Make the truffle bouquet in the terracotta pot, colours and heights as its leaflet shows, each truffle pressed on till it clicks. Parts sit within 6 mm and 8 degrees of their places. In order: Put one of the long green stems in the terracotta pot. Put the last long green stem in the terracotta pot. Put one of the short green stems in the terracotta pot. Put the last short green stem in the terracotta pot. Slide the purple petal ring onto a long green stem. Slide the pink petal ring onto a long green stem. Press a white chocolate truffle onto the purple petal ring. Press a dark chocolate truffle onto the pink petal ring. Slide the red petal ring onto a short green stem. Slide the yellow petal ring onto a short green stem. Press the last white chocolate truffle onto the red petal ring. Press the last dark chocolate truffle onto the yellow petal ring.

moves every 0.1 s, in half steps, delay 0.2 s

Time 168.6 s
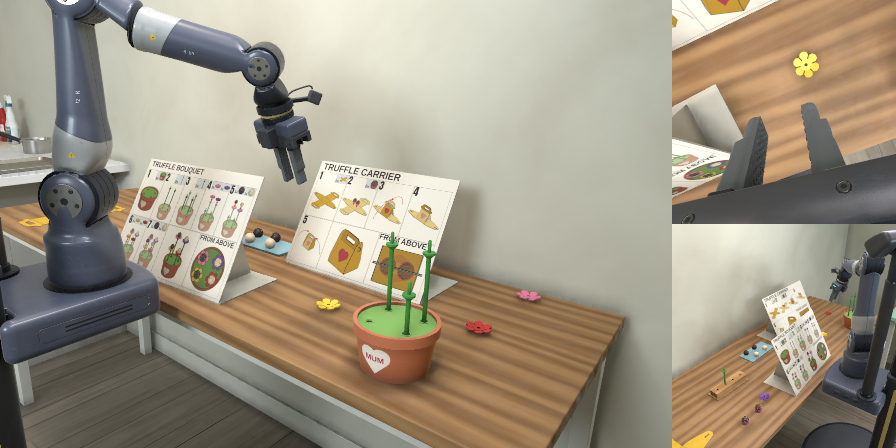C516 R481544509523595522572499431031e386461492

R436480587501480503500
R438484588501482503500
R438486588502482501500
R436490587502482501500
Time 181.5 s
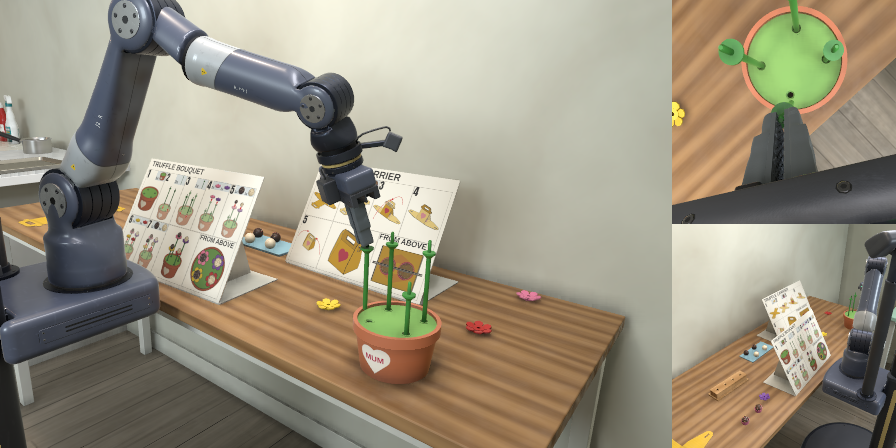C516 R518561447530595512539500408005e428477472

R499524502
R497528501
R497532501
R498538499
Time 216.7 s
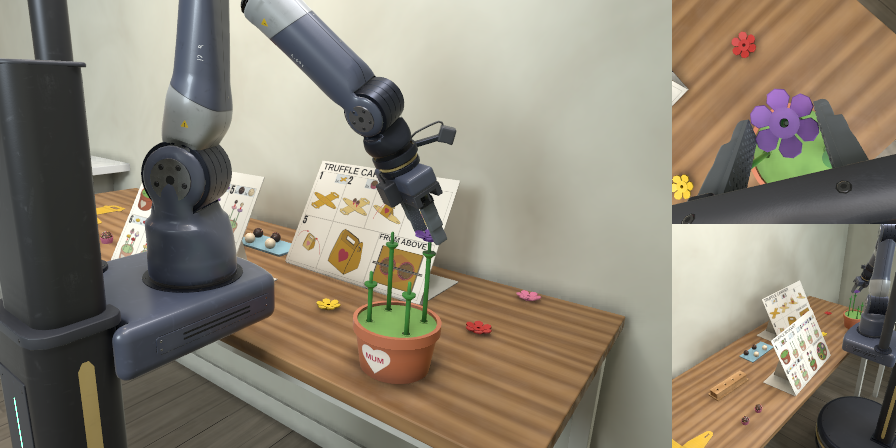C516 R545558450545587518537500407050e462444450

R500518500
R500512500
R500506500
R500502500
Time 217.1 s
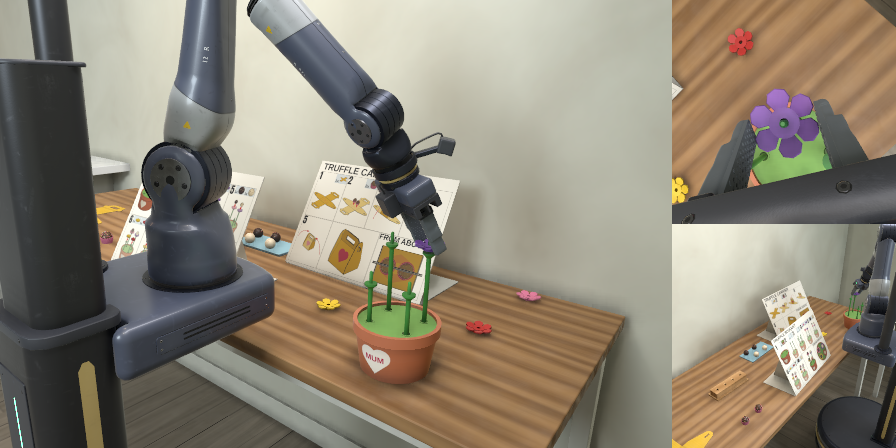C516 R545562450545587518537500407050e465445449

hold
hold
R500500500500500500510
R500500500500500500509
hold
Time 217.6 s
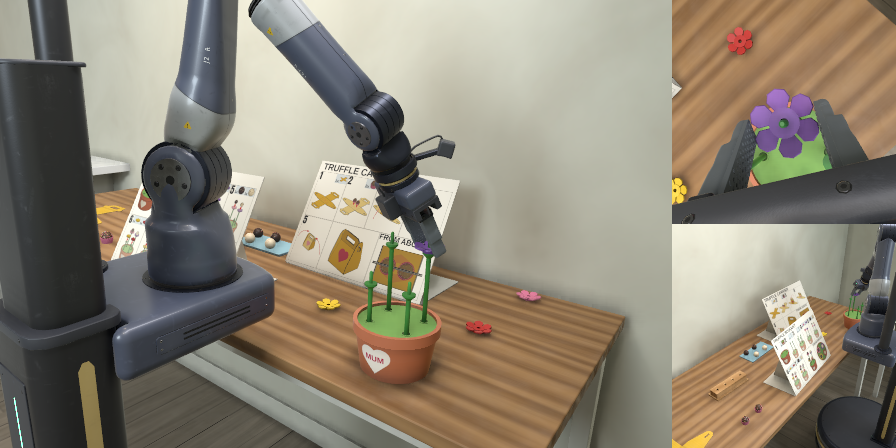C516 R545562450545587518537500407050e466445449

hold
R500490500
R500476500
R505464504500500500509
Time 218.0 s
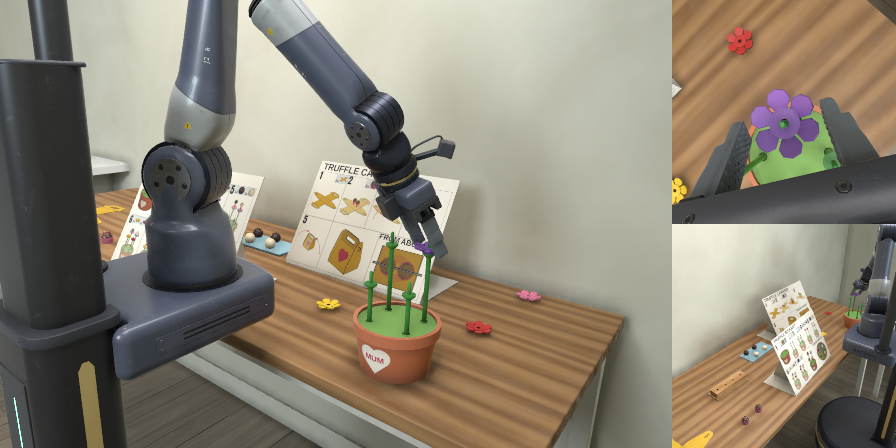C516 R545562450545587518537500407059e465445449

R510458511
R525472526500498500500
R542500542500496500500
R555524556500494500500
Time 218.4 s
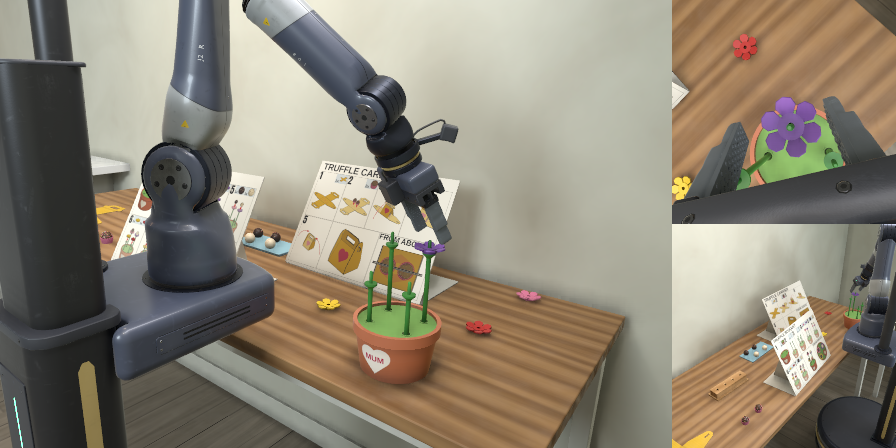C516 R547554451545587518537500407068e461444451

R564536564500494500500
R567540568500494500500
R567540568500494500500
R567538568501494498500
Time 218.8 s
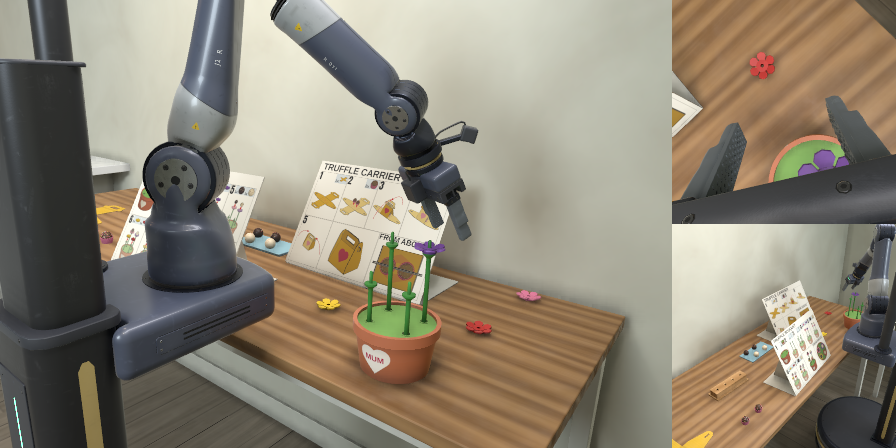C516 R559560464544588519541500409068e477448454

R569538569501494498500
R569540569503494499500
R569540569503494499500
R567540568500494500500
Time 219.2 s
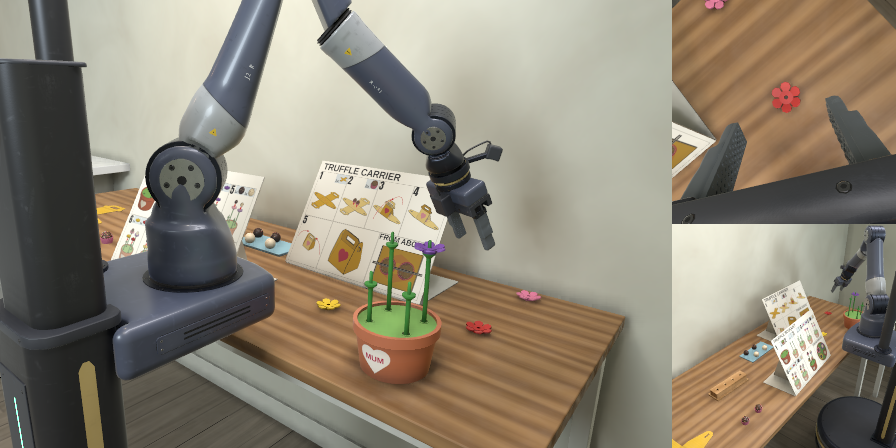C516 R574569479543588521545500411068e493457460

R567538568500494500500
R567538568501494498500
R567540568501494498500
R567540568501494498500
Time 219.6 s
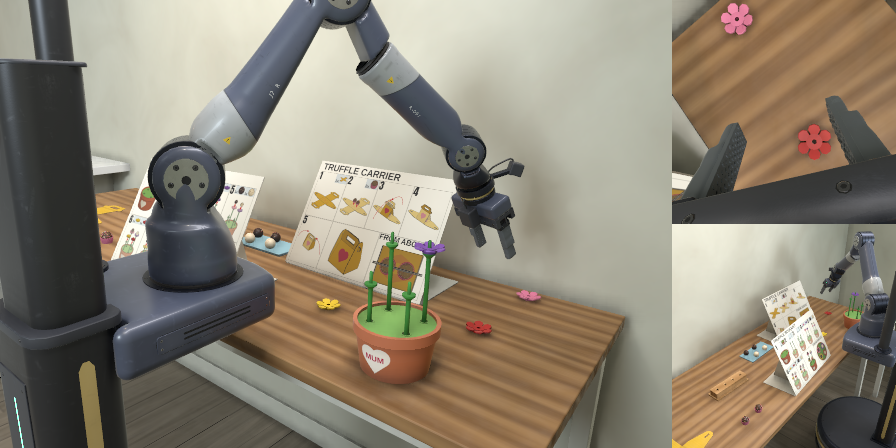C516 R590578495541588524549500413068e507469468

R569540569501494498500
R567538568501494498500
R569538569501494498500
R564540564501494498500
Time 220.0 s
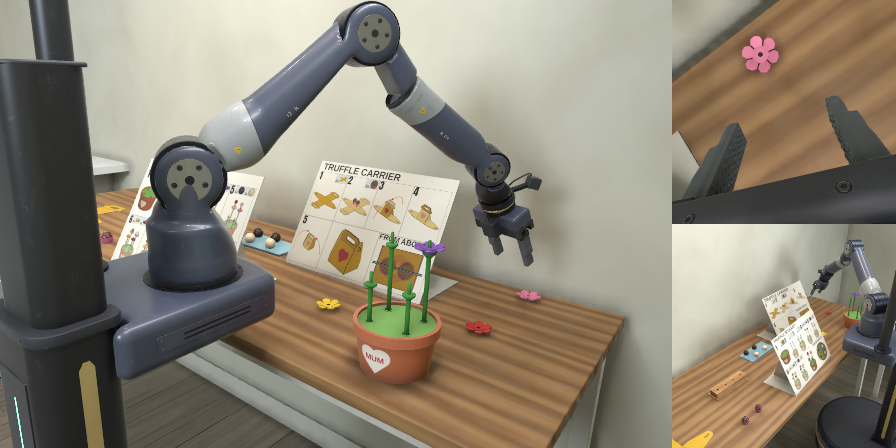C516 R605587510541588525553500415068e518485477

R558544559501494498500
R544542543
R524536520501498498500
R508524506
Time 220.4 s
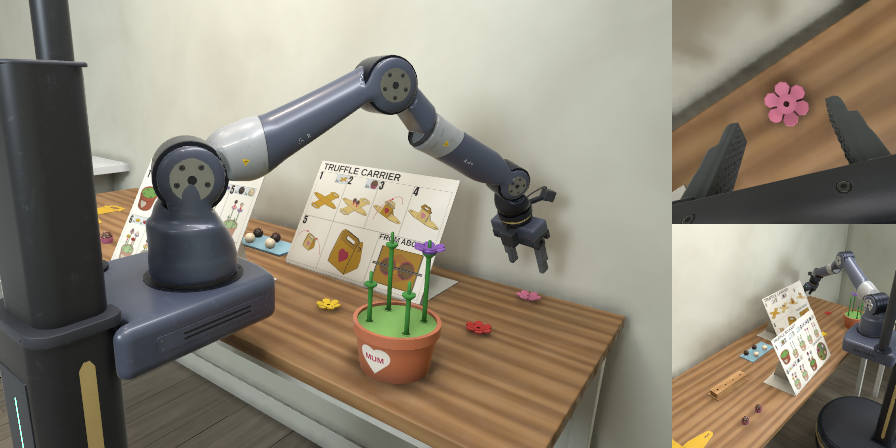C516 R618597524540588527556500417068e526505483

R502510501
hold
hold
hold
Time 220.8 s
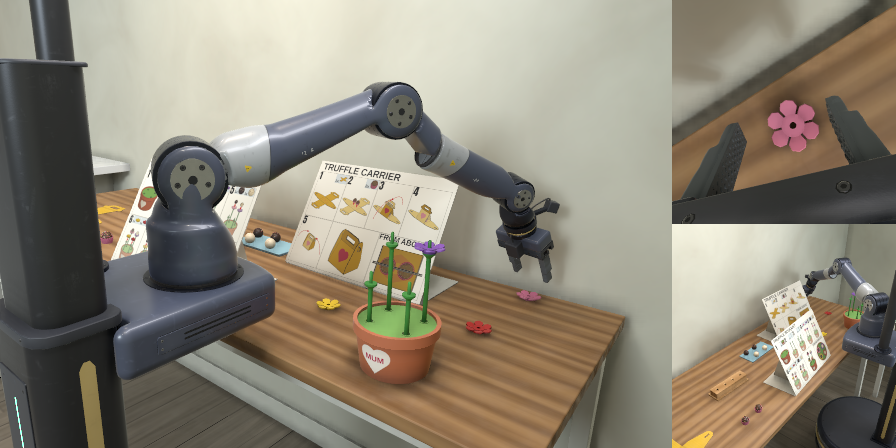C516 R620601525540587527557500418068e527509484

hold
R498496499
R497496496
hold
R498498499
hold
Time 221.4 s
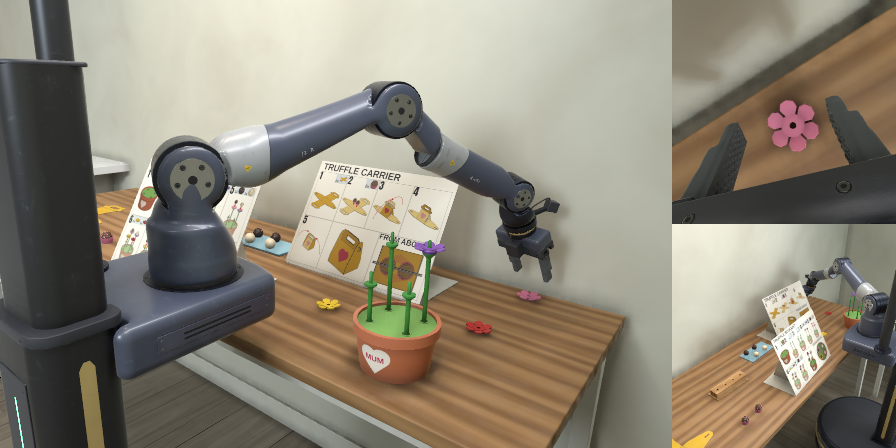C516 R620601525540587528557500418068e527508484

hold
R496508498498500504500
R495518496497500507500
R497532496493500510500
R495542497492498512500
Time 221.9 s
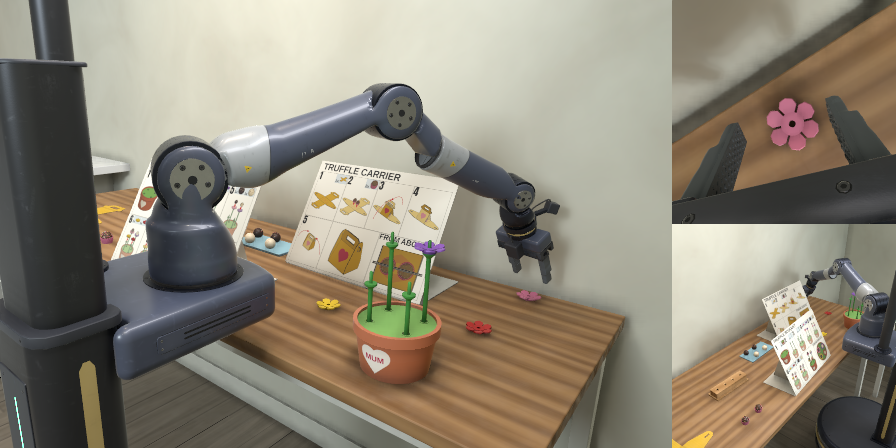C516 R620603525538589526557500418068e528511484

R495544497494498508500
R496536498498500504500
R498524499
R498516499
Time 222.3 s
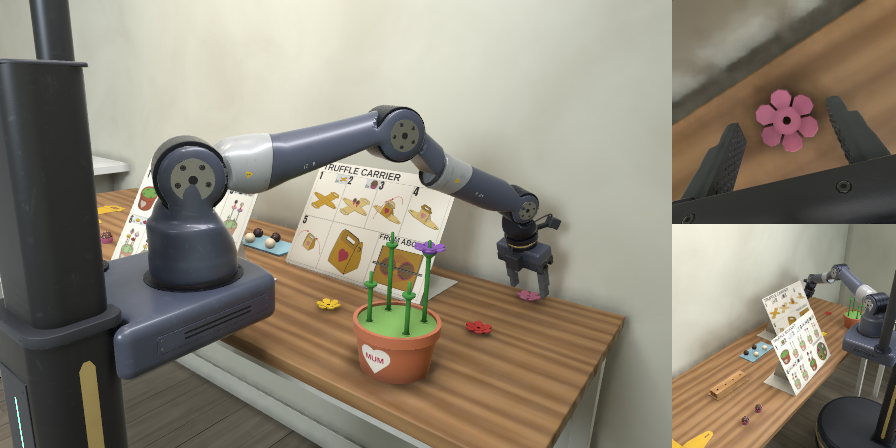C516 R619613525532592523558500418068e529520485

hold
hold
hold
R498498499500500500477
